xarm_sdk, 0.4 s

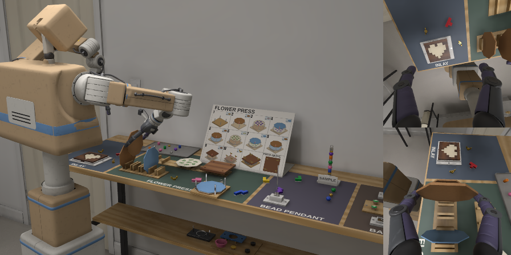R 386 -61 145, -11 70 -71, 99 16 0, 112, tips 0 -64 147, 0 64 148. L 370 177 261, 0 0 -100, 0 -100 0, 126, tips 0 75 146, 0 -74 147. Base. Camera -870 -1413 692, 75 61 -26, 63 -78 -1
right.set_servo_cartesian([385.8, -61.3, 145.1, -180.0, -44.9, 99.3])
right.set_gripper_position(752)
right.move_thumb(0.0, -64.3, 146.9)
right.move_index(0.0, 63.9, 147.5)
left.set_servo_cartesian([369.7, 176.9, 260.8, -180.0, 0.1, 0.0])
left.set_gripper_position(850)
left.move_thumb(0.0, 74.6, 146.0)
left.move_index(0.0, -74.1, 146.5)
base.move(0.0, 0.0, 0.0)

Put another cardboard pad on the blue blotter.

right.set_servo_cartesian([385.8, -60.5, 197.8, -179.7, -45.0, 99.3])
right.set_gripper_position(654)
right.move_thumb(0.0, -57.3, 148.2)
right.move_index(0.0, 53.2, 149.3)
